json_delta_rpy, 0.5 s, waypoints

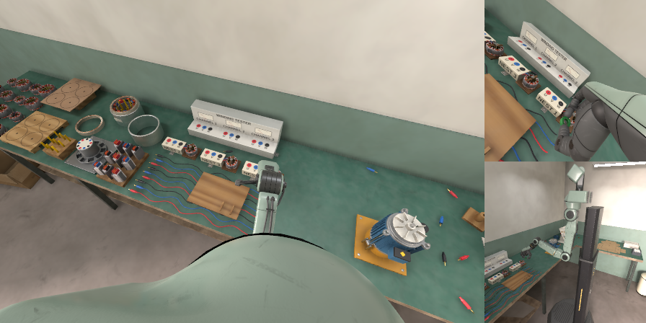R 554 99 140, 2 4 -100, 99 14 3, 7, tips 22 37 129, 24 73 130, 8 53 79, -13 50 70. Base. Head 19 54. Camera 99 24 923, 55 19 -81, 33 -94 0

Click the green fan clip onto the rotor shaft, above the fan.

{"arm": {"position": {"x": -9.3, "y": -144.0, "z": 98.4}, "rotation": {"roll": -0.4, "pitch": 0.4, "yaw": -2.7}, "grip": 0.04, "thumb": {"thumb_x": -0.1, "thumb_y": 2.0, "thumb_z": -1.6}, "index": {"index_x": 0.2, "index_y": -2.9, "index_z": -1.2}, "middle": {"middle_x": 0.0, "middle_y": 0.0, "middle_z": -0.1}, "ring": {"ring_x": 0.0, "ring_y": 0.0, "ring_z": -0.1}}, "head": {"pan": -0.2, "tilt": 0.0}}
